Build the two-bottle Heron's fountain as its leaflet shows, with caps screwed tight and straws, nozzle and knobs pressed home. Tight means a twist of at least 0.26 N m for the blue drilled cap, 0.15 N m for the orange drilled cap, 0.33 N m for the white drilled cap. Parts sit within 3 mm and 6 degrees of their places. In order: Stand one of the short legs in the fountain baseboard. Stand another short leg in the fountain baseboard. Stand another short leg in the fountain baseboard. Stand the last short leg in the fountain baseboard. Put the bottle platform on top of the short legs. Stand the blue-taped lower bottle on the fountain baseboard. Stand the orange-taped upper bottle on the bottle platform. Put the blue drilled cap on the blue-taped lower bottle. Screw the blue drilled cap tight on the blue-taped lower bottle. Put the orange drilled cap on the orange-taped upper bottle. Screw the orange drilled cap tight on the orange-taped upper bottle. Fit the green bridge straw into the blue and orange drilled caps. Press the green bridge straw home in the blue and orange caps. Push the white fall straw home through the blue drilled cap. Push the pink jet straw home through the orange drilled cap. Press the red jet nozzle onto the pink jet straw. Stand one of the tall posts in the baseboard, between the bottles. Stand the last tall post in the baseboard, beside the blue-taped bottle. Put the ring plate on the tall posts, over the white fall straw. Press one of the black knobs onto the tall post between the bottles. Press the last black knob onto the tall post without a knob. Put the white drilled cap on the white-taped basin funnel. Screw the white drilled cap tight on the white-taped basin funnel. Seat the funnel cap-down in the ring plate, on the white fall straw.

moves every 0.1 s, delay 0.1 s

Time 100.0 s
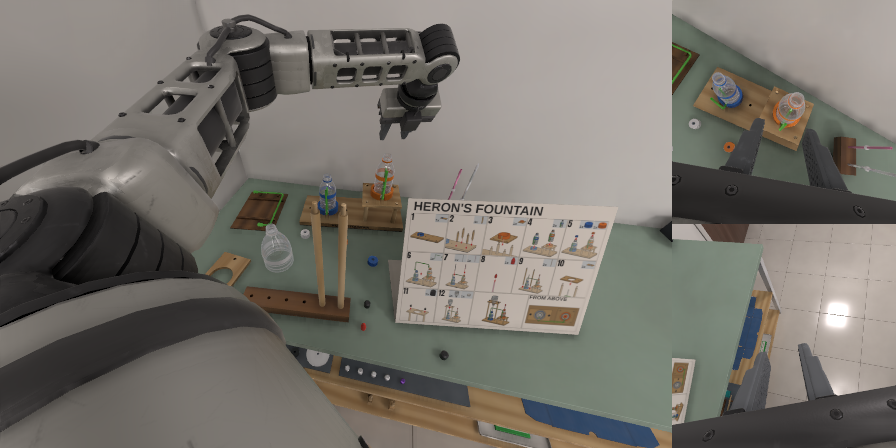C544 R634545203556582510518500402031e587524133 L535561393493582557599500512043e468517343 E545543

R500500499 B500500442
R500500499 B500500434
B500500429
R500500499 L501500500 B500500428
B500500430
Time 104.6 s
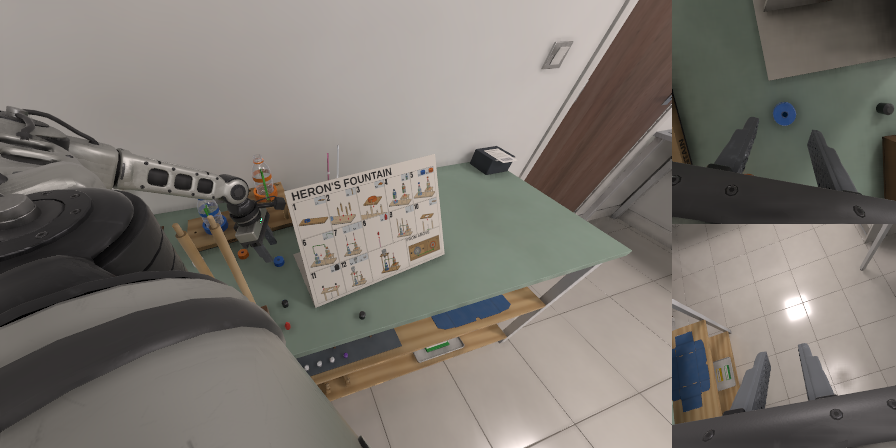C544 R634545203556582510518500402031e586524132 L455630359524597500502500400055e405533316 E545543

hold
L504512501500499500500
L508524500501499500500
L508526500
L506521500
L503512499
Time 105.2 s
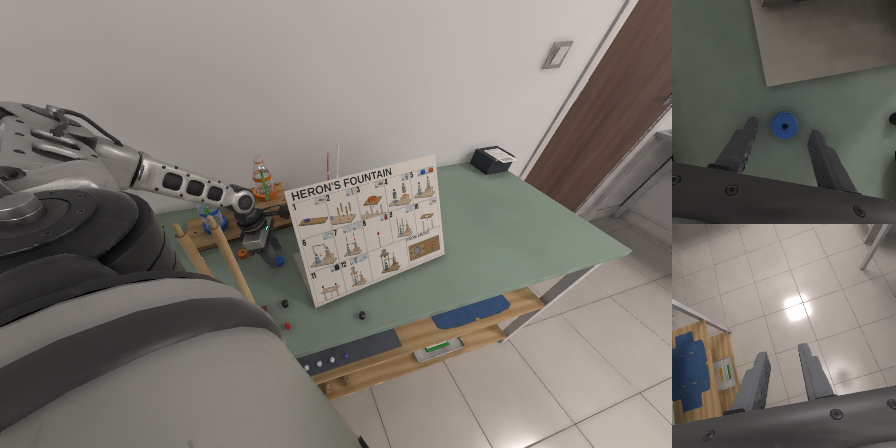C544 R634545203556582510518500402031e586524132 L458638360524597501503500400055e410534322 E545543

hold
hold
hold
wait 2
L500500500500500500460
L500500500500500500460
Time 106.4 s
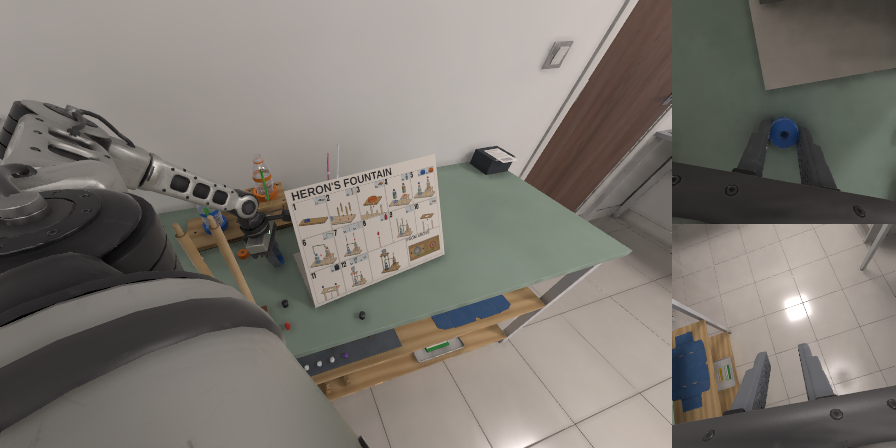C544 R634545203556582510518500402031e586524132 L459639360524597501505500400029e412534323 E545543

L485467509500487500500
L478463514499483500500
L472463517499481500500
L469464519500481500500
L467466520500481500500
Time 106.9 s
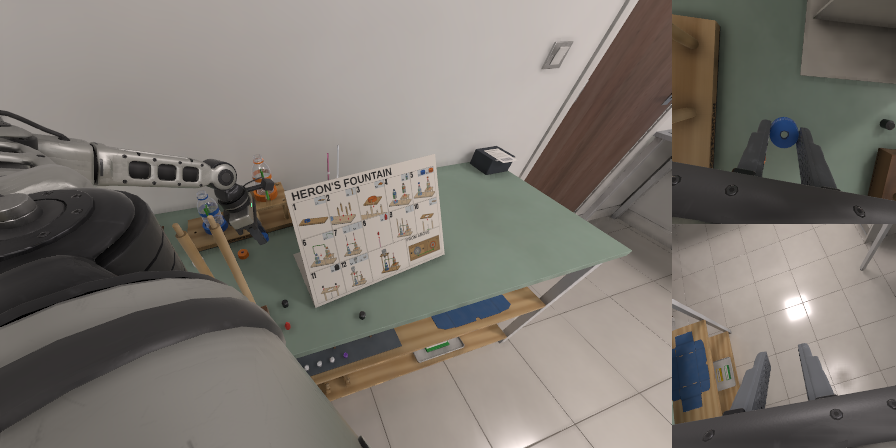C544 R634545203556582510518500402031e586524132 L448620366523597508532500405029e401532311 E545543

L466468521500481500500
L464470522500481500500
L463472522500481500500
L462474522500480500500
L460476523500480500500
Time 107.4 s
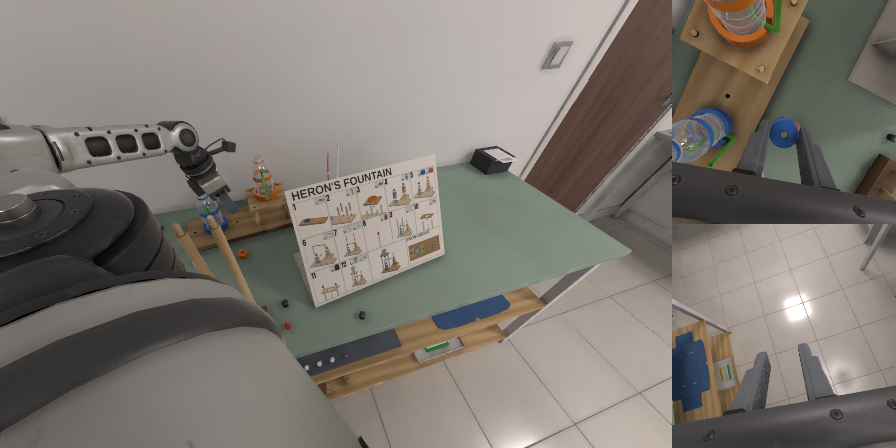C544 R634545203556582510518500402031e586524132 L428603378519597515564500423029e397531303 E545543

L459479524500480501500
L459484525500480501500
L459491524500480500500
L467500519500482500500
L480510512500486501500
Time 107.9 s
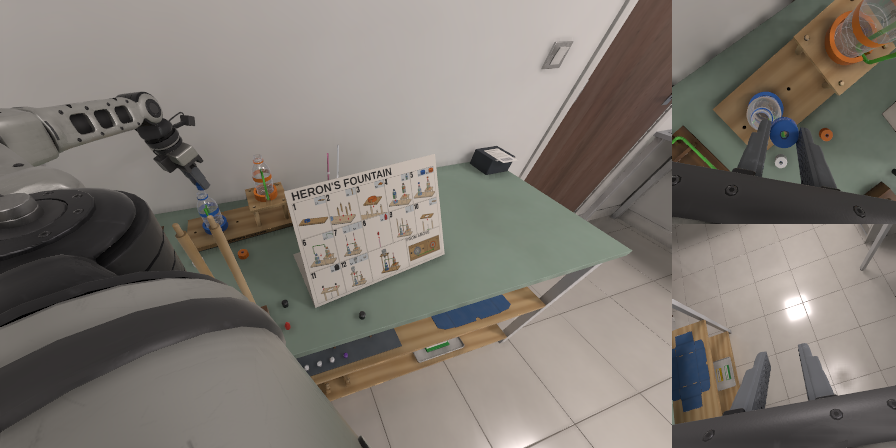C544 R634545203556582510518500402031e586524132 L406595390513597521588499453029e399530307 E545543

L490513506501491501500
L497508502
hold
hold
L500500500
hold
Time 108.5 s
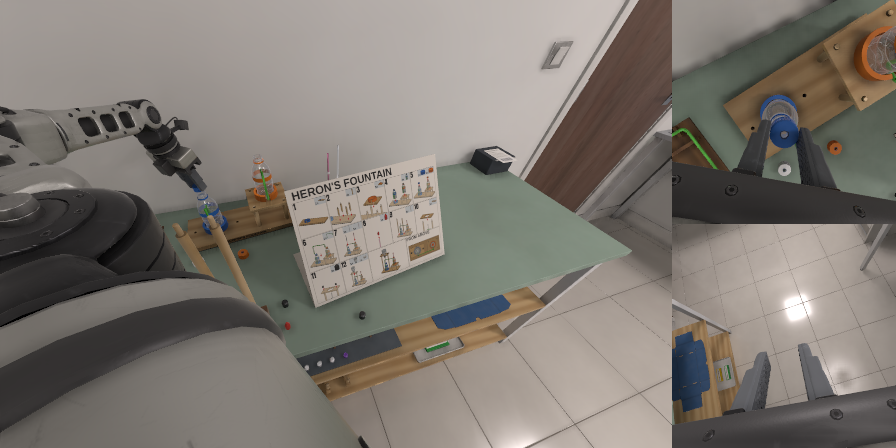C544 R634545203556582510518500402031e586524132 L402599393509597523593500462029e401531310 E545543

hold
L499501500
L499503500
L499504500
L500504500
L500504500
L500505500
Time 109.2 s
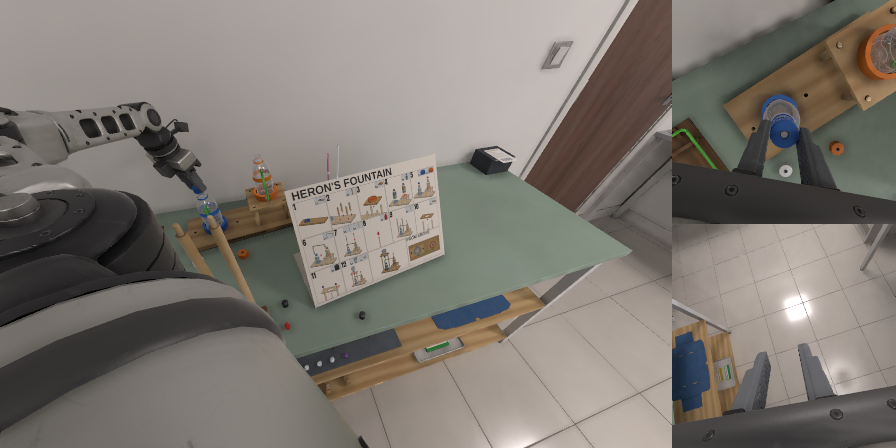C544 R634545203556582510518500402031e586524132 L401600393509597523593500462029e401531310 E545543

L500506500
L500506500
hold
L500501500
hold
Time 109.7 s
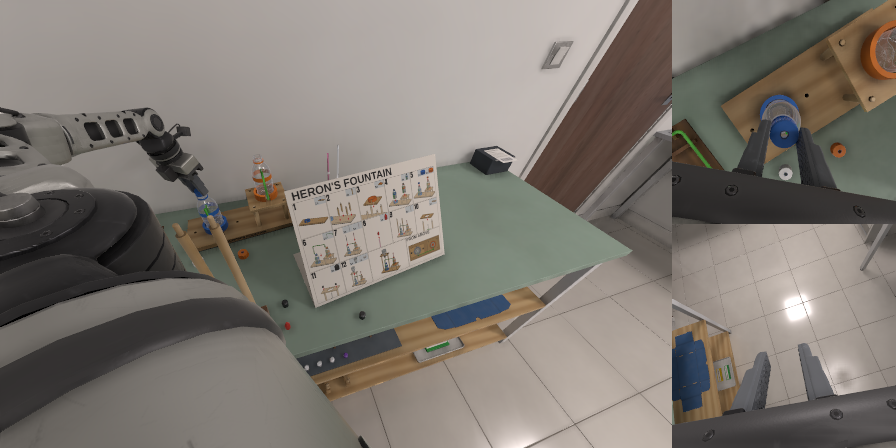C544 R634545203556582510518500402031e586524132 L402603393510597523593500462029e401531311 E545543

hold
L500502500
L500504500
hold
hold
L500500500
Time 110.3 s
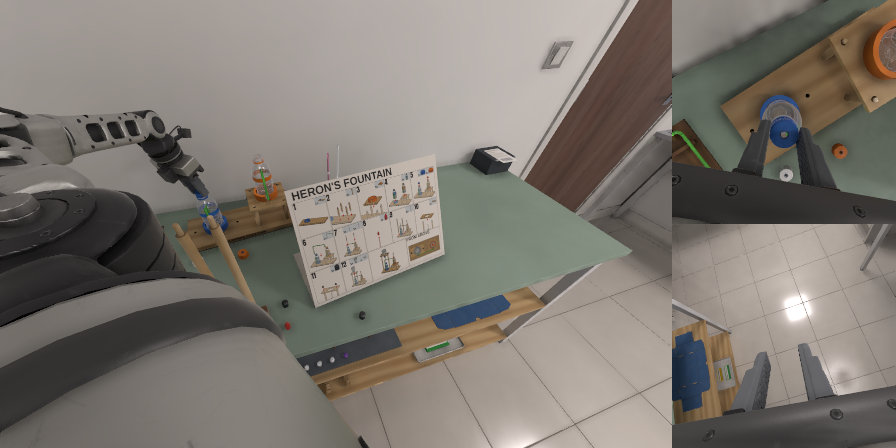C544 R634545203556582510518500402031e586524132 L402604393509597523593500462029e401531311 E545543

hold
L500500500499500500519
hold
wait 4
L499488497499498501500
L498479495497495501500
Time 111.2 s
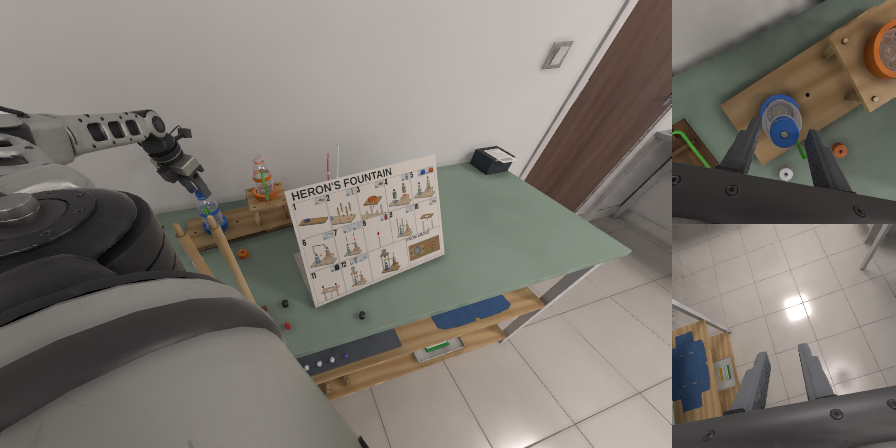C544 R634545203556582510518500402031e586524132 L401604393509597522593500462048e402531312 E545543

L499486498492487502500
L501499503487480502500
L502507504486479503500
L501510502488482503500
L500512500493488502500
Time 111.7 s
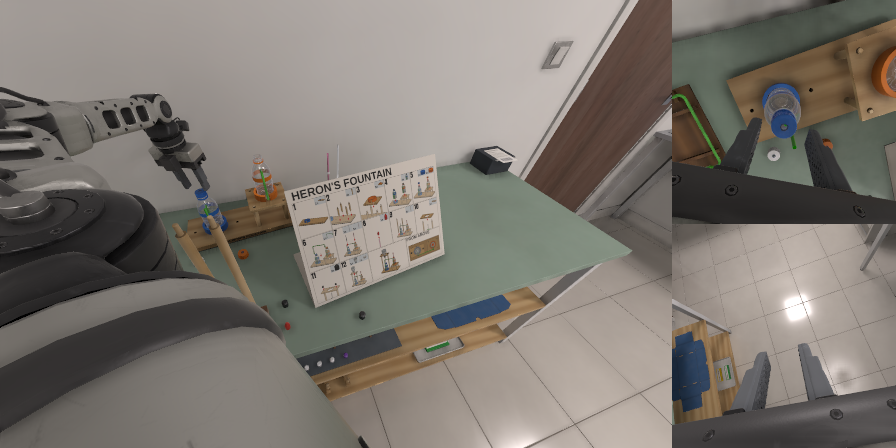C544 R634545203556582510518500402031e586524131 L401600392502600507599499488048e407531318 E545543

L500514500497495500500
L500510500499499500500
hold
hold
hold
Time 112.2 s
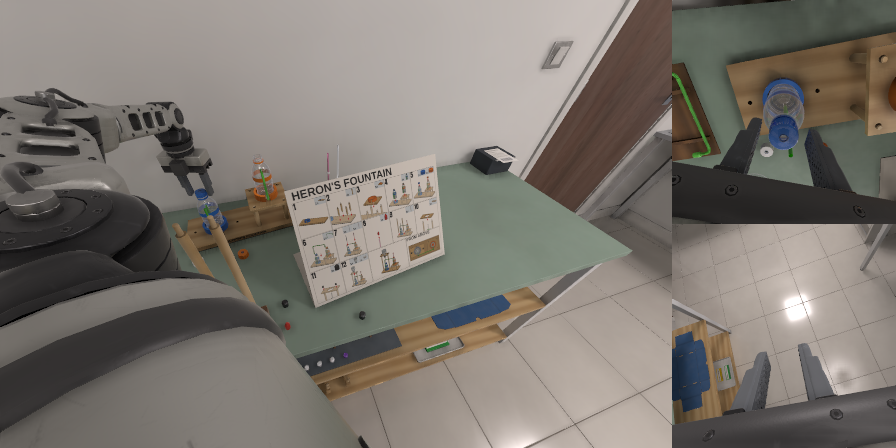C544 R634545203556582510518500402031e586524132 L402605393500600500600500499048e412532324 E545543

L500500500500500500493
hold
L500500500500500500493
hold
L500500500500500500493
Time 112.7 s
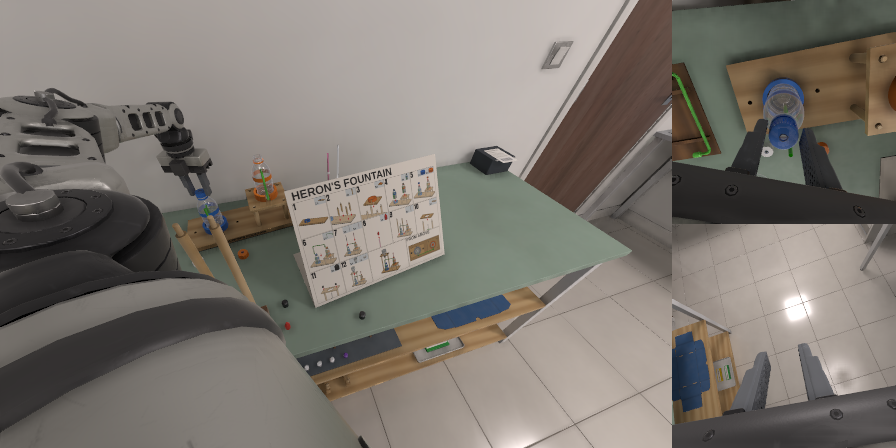C544 R634545203556582510518500402031e586524132 L402605393500600500600500499036e412532324 E545543

hold
L500500500500500500493
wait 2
L500501500
L500501500500512500500
L500501500500533500500
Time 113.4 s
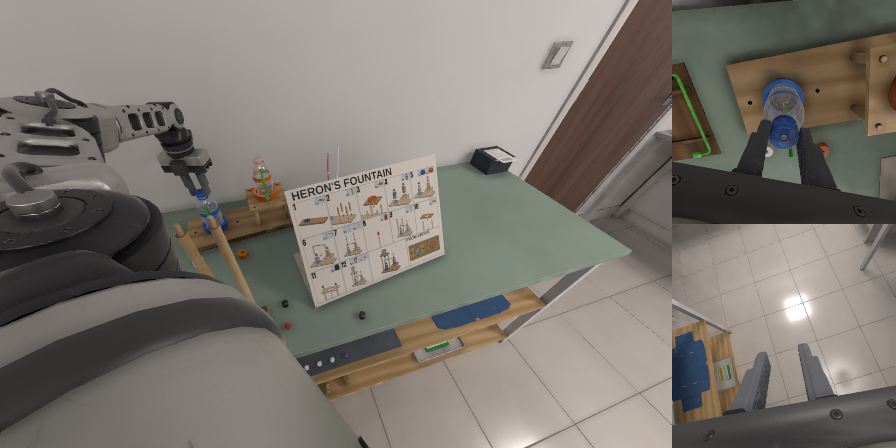C544 R634545203556582510518500402031e586524132 L402605393500600500600500499030e412532324 E545543

L500502500500548500500
L501502500500552500500
L501502499500553500500
L501502499499553500500
L500502499499552499500
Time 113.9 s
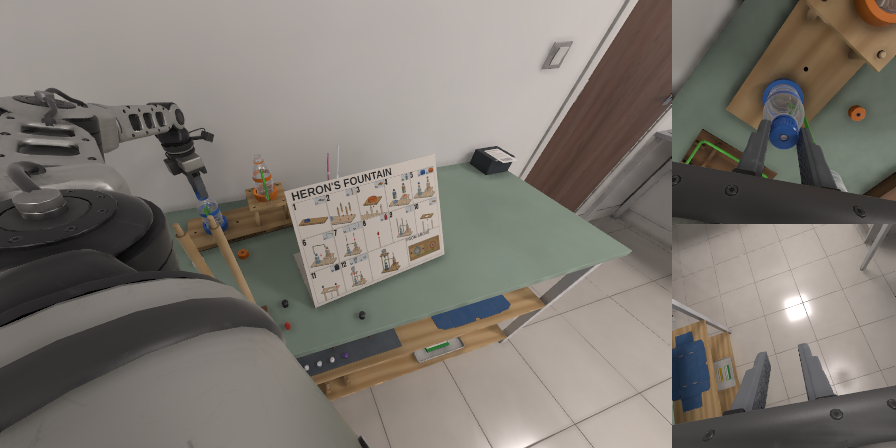C544 R634545203556582510518500402031e586524132 L402605393500600500567500426030e412532324 E545543

L500502499499552499500
L501502499499553500500
L501502499499553500500
L500502499499553499500
L500502499499553499500
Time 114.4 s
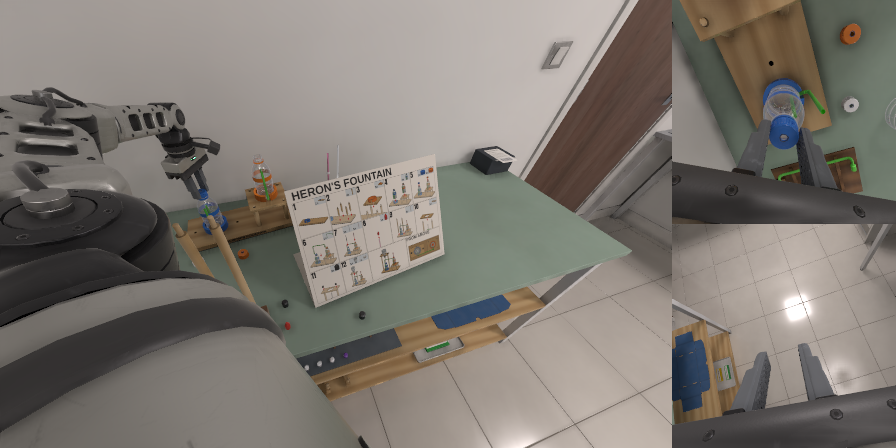C544 R634545203556582510518500402031e586524132 L402605393499600500474500403030e411532324 E545543

L500502499499552500500
L500501499499552500500
L500501499499541500500
L500501499499520500500
hold
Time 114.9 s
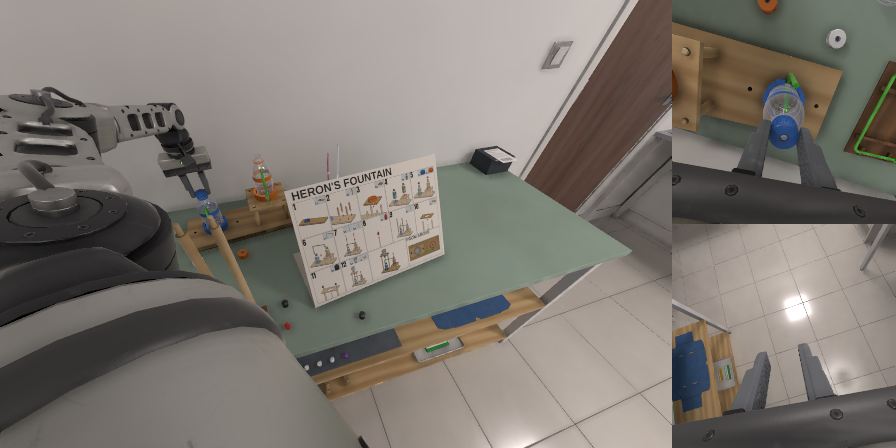C544 R634545203556582510518500402031e586524132 L402605393499600501407500463030e411532323 E545543

hold
L500501499499500500515
hold
hold
hold
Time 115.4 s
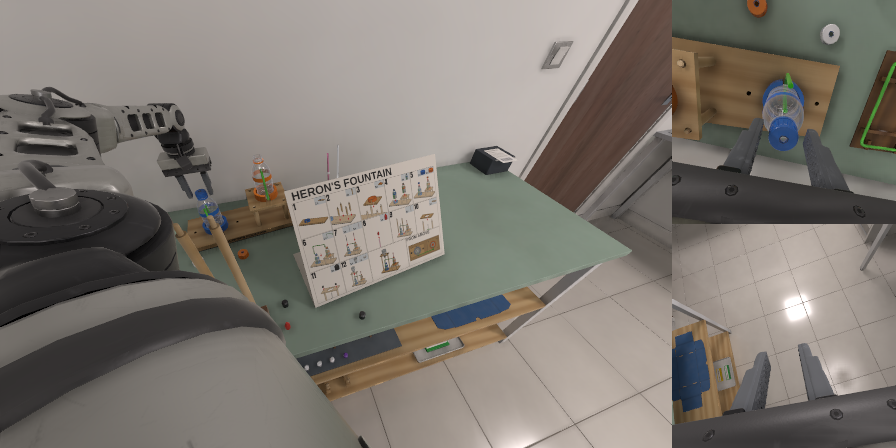C544 R634545203556582510518500402031e586524132 L402605392499600500405499467045e411532323 E545543

L500500500500496500500
L500500500500478500500
L500500500500460500500
L500500500500452500500
L500500501500450500500
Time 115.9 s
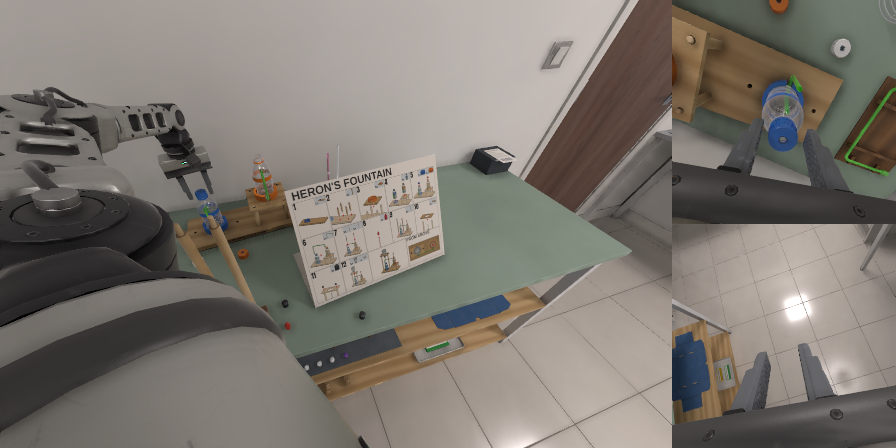C544 R634545203556582510518500402031e586524132 L402605392500600500421499439045e412532324 E545543

L500500501500449501500
L501500500500450501500
L501500500500450500500
L499500500500450500500
L500500500500450500500
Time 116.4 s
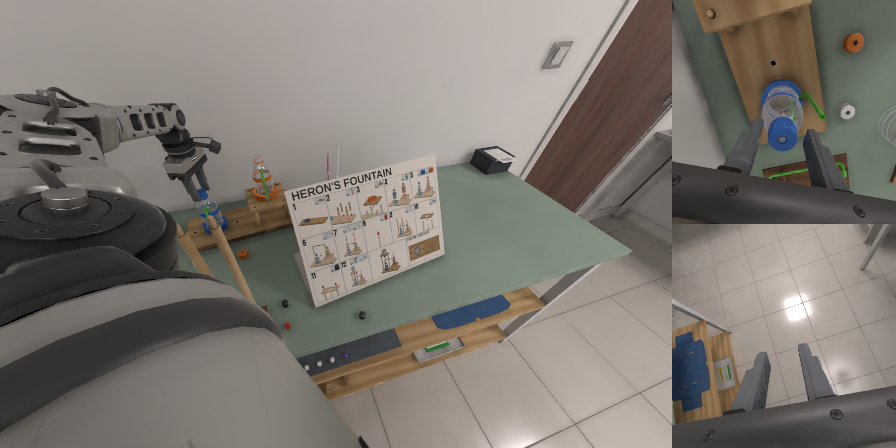C544 R634545203556582510518500402031e586524132 L402605392500600499504499400045e412532324 E545543

L501500501500450500500
L500500501500449500500
L500500500500449500500
L499500500500450501500
L499500500500450501500
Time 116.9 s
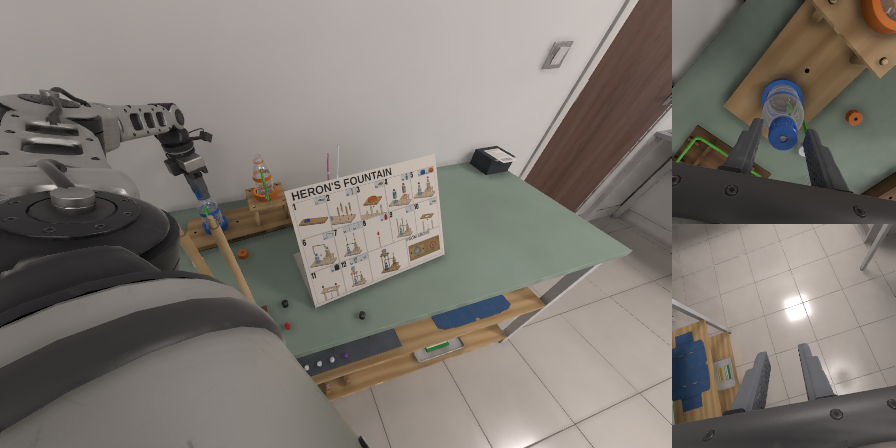C544 R634545203556582510518500402031e586524132 L402605393501600500584499446045e412532324 E545543

L500500500500450500500
L500500500500450500500
L499500500500450500500
L500500500500450500500
L500500500500449500500
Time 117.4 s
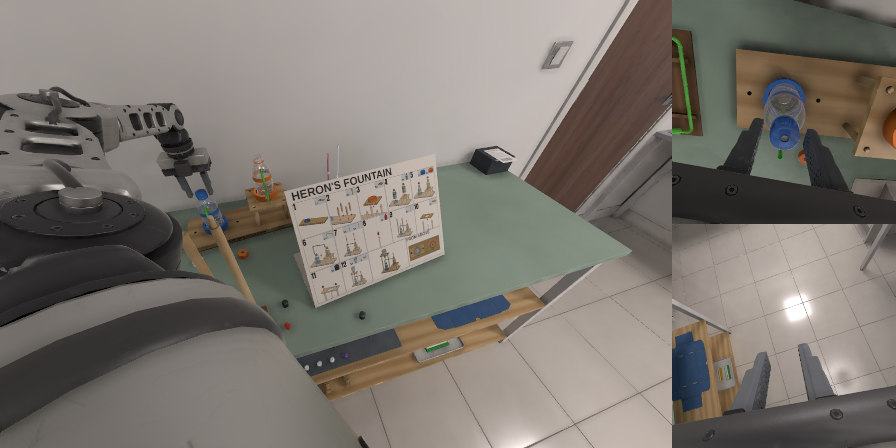C544 R634545203556582510518500402031e586524132 L401605393500600500593500537045e412532324 E545543

L499500500500449500500
L499500500500450500500
L500500500500450501500
L500500499500450501500
L500500499500453500500
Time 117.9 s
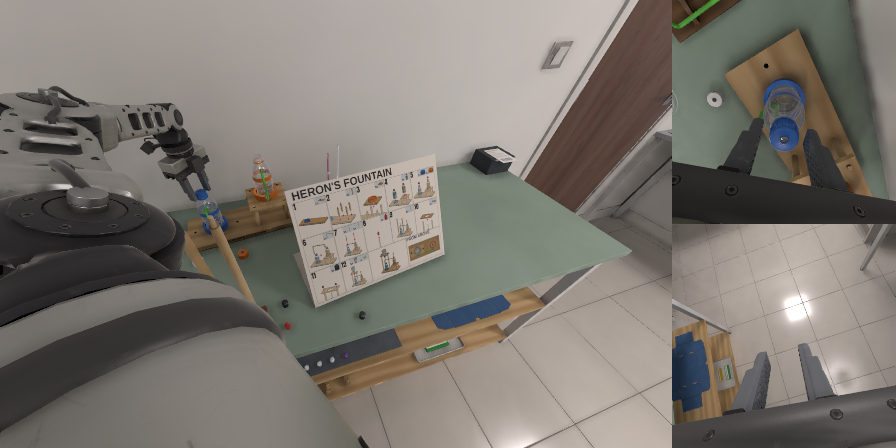C544 R634545203556582510518500402031e586524132 L401605393500600500523500597045e412531324 E545543

L500500500500471500500
L500500500500490500500
hold
hold
hold
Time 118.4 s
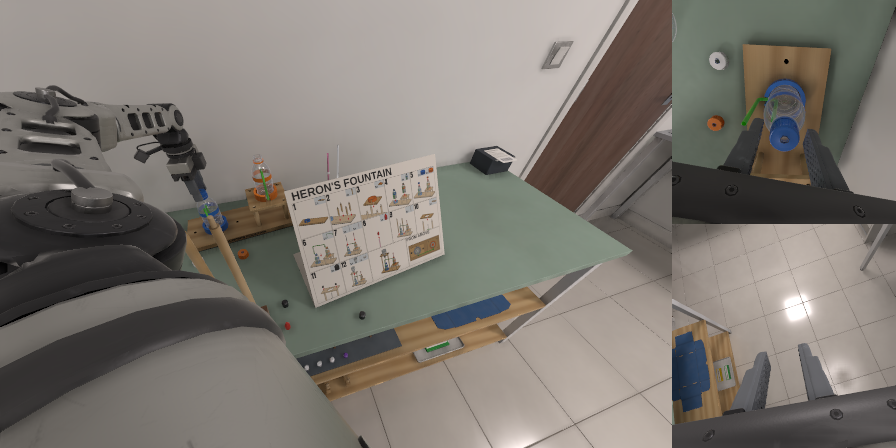C544 R634545203556582510518500402031e586524132 L401605392500600500479500598045e412531324 E545543

hold
L499500500
hold
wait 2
L500501500500500500493
hold
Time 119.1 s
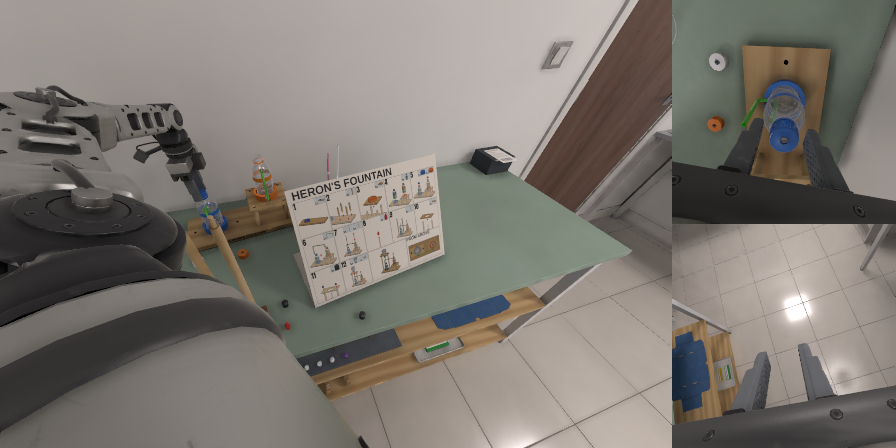C544 R634545203556582510518500402031e586524132 L401605392500600500479500598042e412531324 E545543

L500500500500500500493
hold
L500500500500500500493
hold
L500500499500500500493
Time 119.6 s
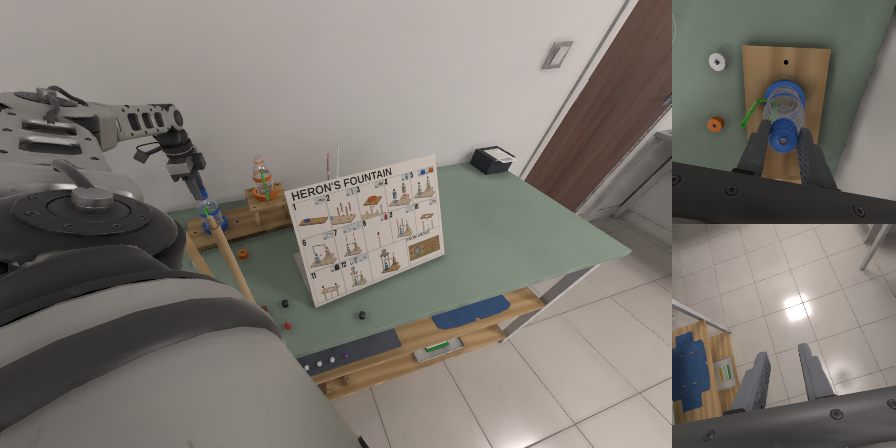C544 R634545203556582510518500402031e586524132 L401605392500600500479500598030e412531324 E545543

L500500499500500500504
L500500500500511500500
L500500501500531500500
L500500501500544500500
L500500501500548500500
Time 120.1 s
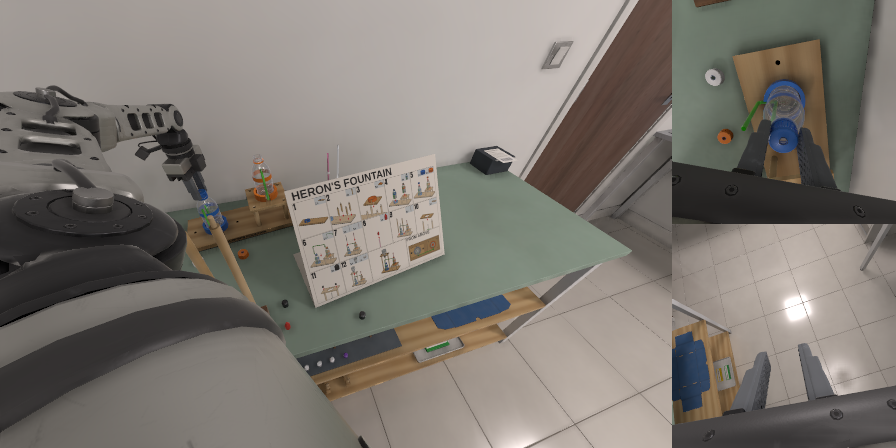C544 R634545203556582510518500402031e586524132 L401605393500600500509500600030e412531324 E545543

L500500501500549500500
L500500501500549500500
L501500501500549499500
L501500501500549500500
L501500500500549500500
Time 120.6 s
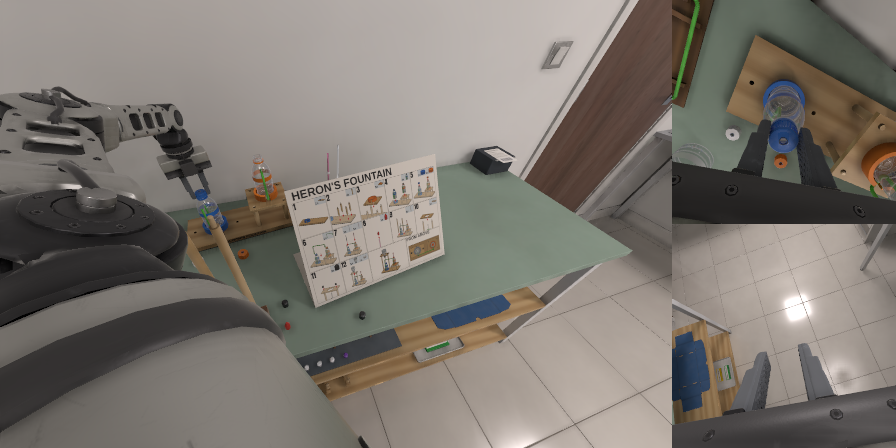C544 R634545203556582510518500402031e586524132 L401606393501600500585499552030e412532324 E545543

L501500500500550500500
L501500500499550499500
L501500500499549500500
L502500499500549500500
L501500499500549499500
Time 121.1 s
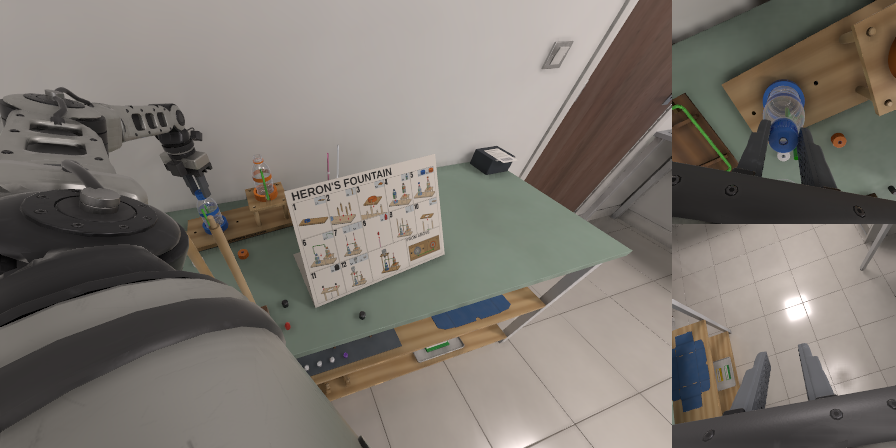C544 R634545203556582510518500402031e586524132 L402606393500600500593500462030e413532325 E545543

L501500499499549499500
L502500499499549500500
L501500498499549500500
L501500498499549499500
L501500498499549499500
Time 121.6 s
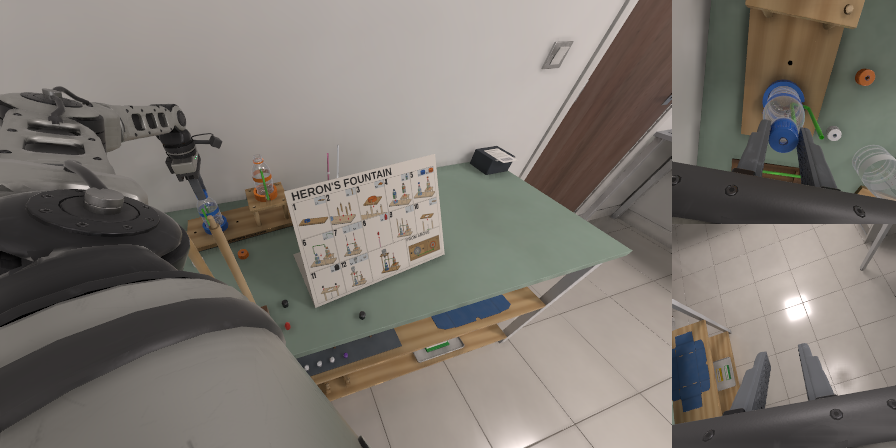C544 R634545203556582510518500402031e586524132 L402606393500600500525500403030e413532325 E545543

L501500498499549500500
L500500498499550500500
L500500498500550500500
L499500498500539500500
L499500499499520500500
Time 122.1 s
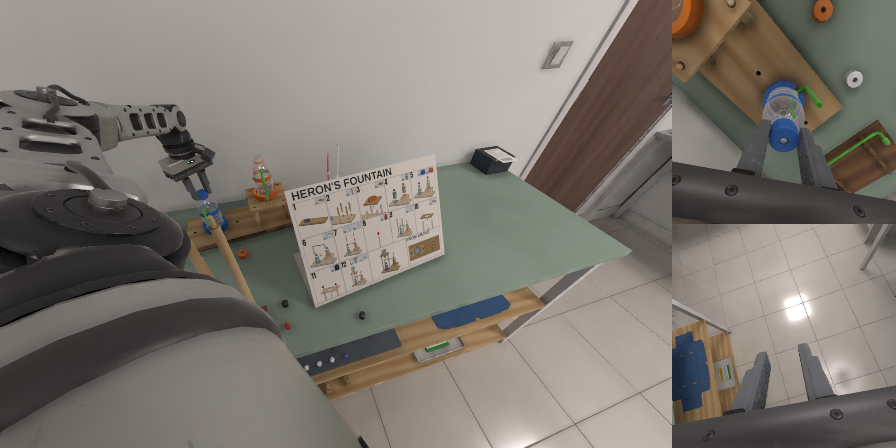C544 R634545203556582510518500402031e586524132 L402606392499600500440500420030e412531324 E545543

L500500500499506500500
hold
hold
L500500500500493500500
L500500500500485500500
L500500500500488500500
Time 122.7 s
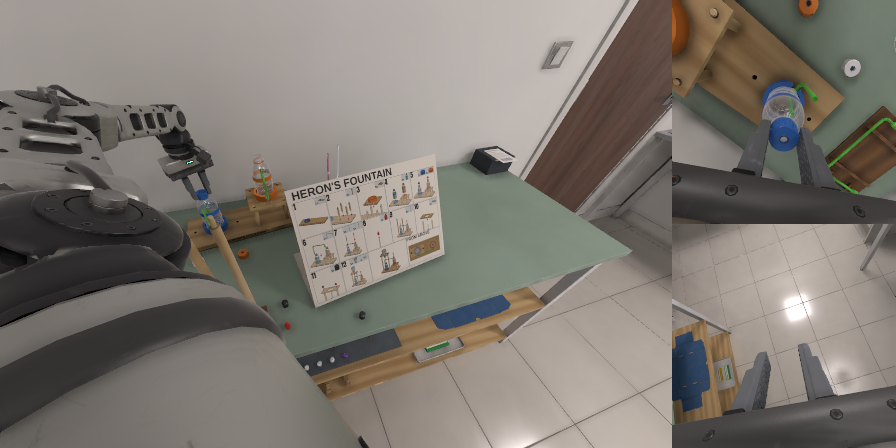C544 R634545203556582510518500402031e586524132 L402606392499600500436499423030e412531324 E545543

hold
hold
L500500500500500500517
hold
hold
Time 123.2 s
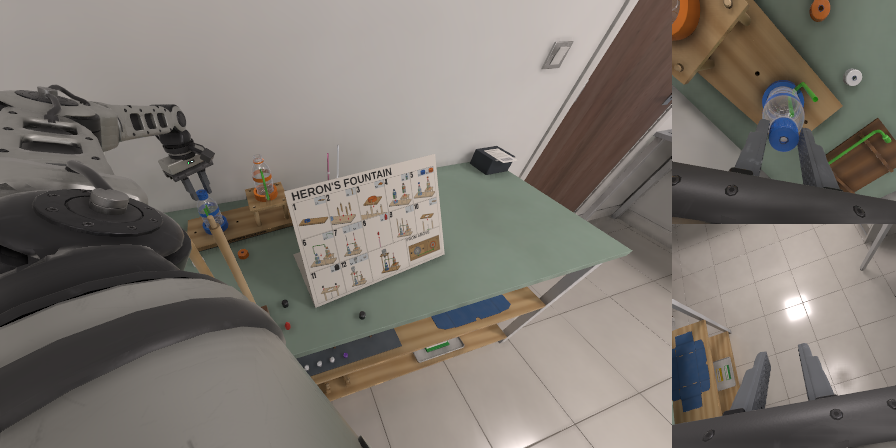C544 R634545203556582510518500402031e586524132 L402606392499600500445499417046e412531324 E545543

hold
hold
hold
L501487499500498500508
L505477496500495500500
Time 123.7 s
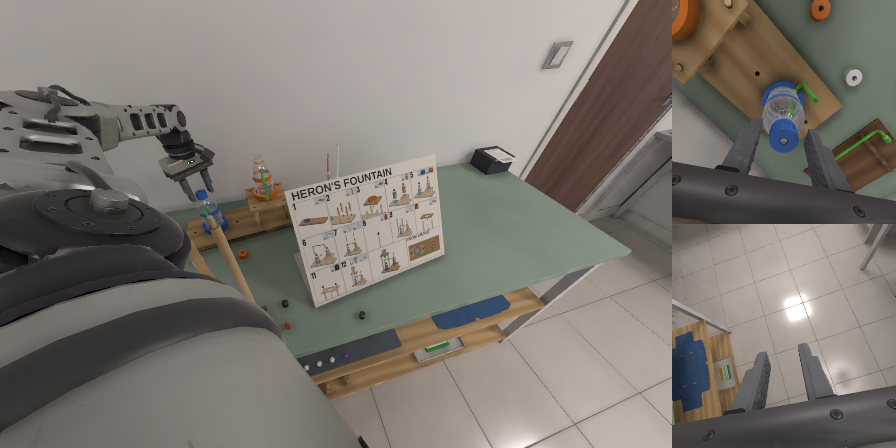C544 R634545203556582510518500402031e586524132 L402605392499600500445499417047e412531324 E545543

L516488485500490500500
L527509474500485500500
L531522470500482500500
L531526470500482499500
L530529471499483499500
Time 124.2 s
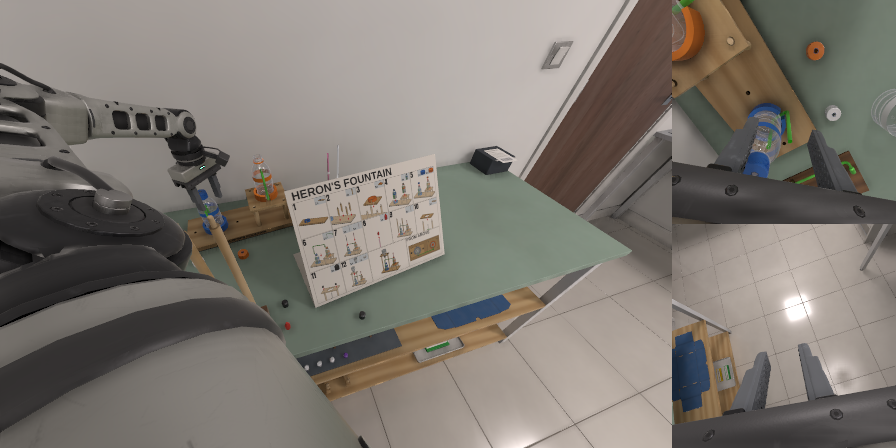C544 R634545203556582510518500402031e586524132 L414606381499600500467500406055e406523317 E545543

L529530472499484500500
L527532474500484500500
L524533476500484500500
L517532483500487500500
L509529491500491499500
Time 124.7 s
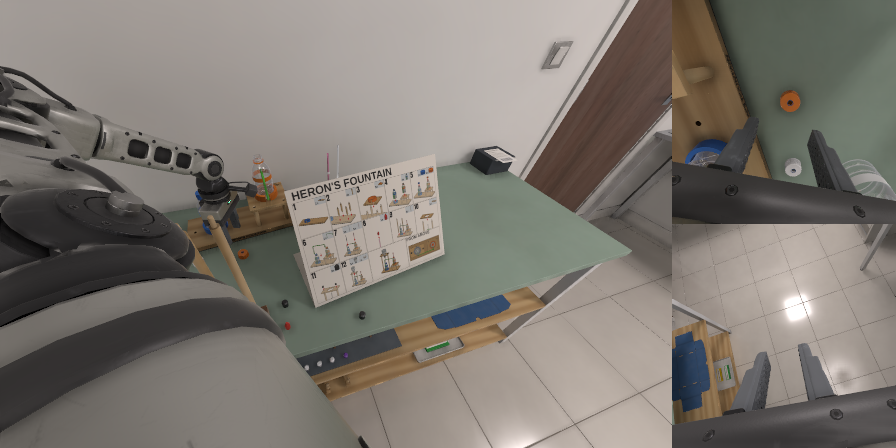C544 R634545203556582510518500402031e586524132 L428624367499600500496500400055e406522317 E545543

L504518497500495499500
L501506499
hold
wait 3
L500499501
hold
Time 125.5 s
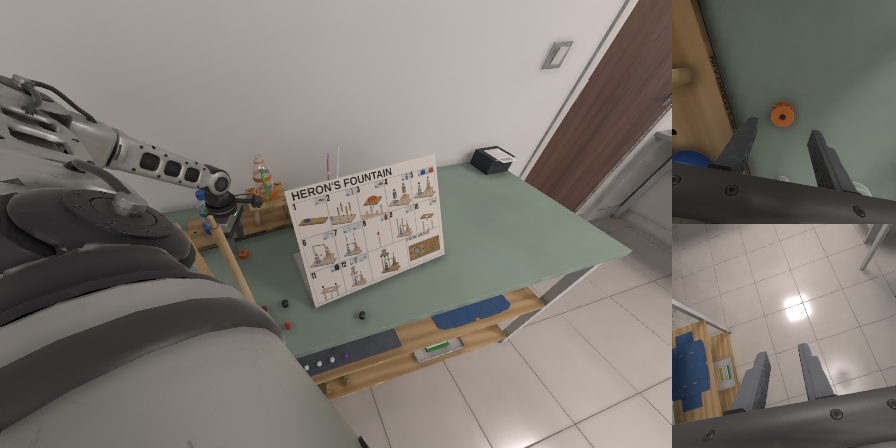C544 R634545203556582510518500402031e586524132 L430630366500600500503500400055e408525319 E545543

hold
hold
L501513501
L501526501
L501528500
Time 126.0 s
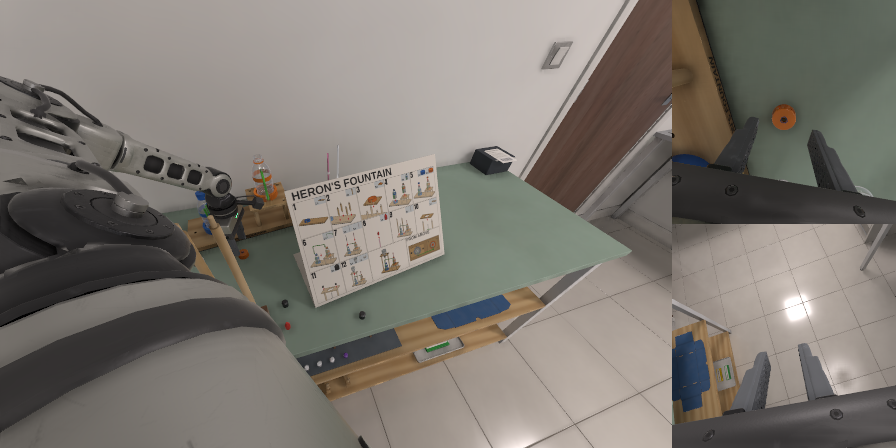C544 R634545203556582510518500402031e586524132 L430634367500600500503500400055e408527320 E545543

L500522500
L500512500
hold
hold
L500500500500500500460
L500500500500500500460
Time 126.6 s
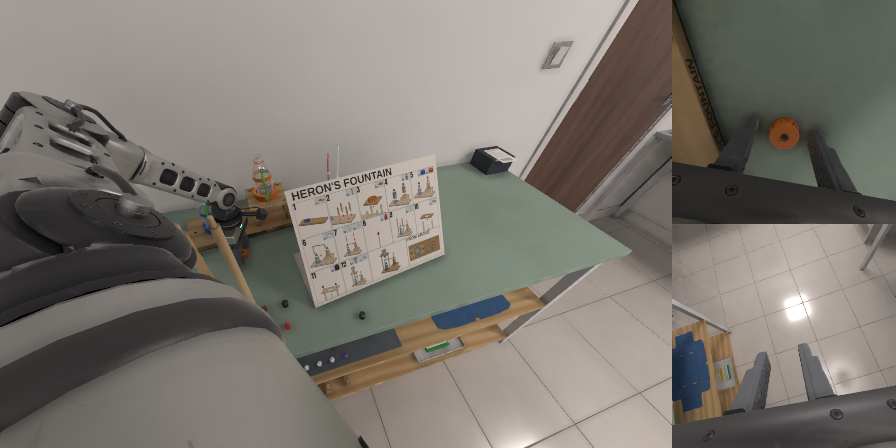C544 R634545203556582510518500402031e586524132 L430641366500600500503500400055e412532324 E545543

L500500500500500500460
L500500500500500500490
L500498500500499500490
L500489500500498500490
L500478502500496500500
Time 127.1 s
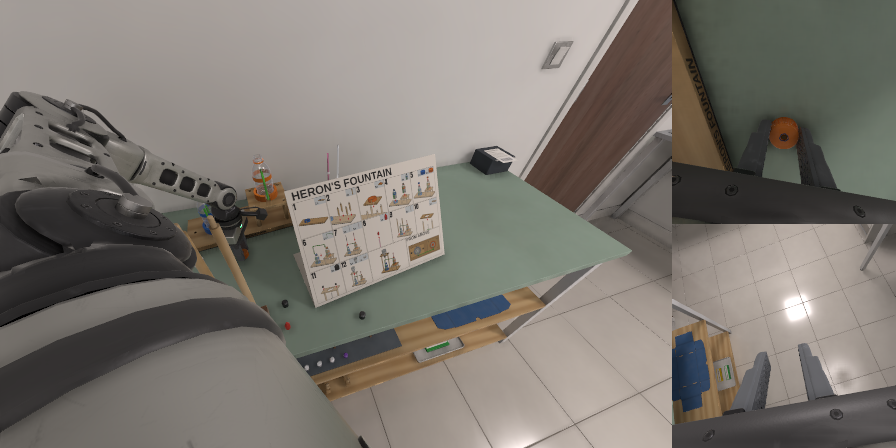C544 R634545203556582510518500402031e586524132 L430641366500600500503500400029e411532323 E545543

L502468508500490500500
L504461514500485500500
L506457519500483500500
L507455522500482500500
L507455524500481500500
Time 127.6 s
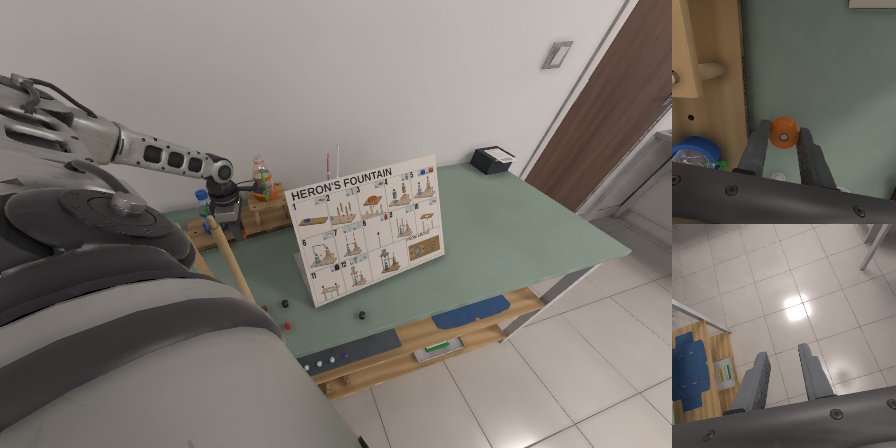C544 R634545203556582510518500402031e586524132 L432623372500600500524500403029e408525319 E545543

L507457525499481500500
L507458527499481500500
L508459528500481500500
L508460529500481501500
L509460531500481501500
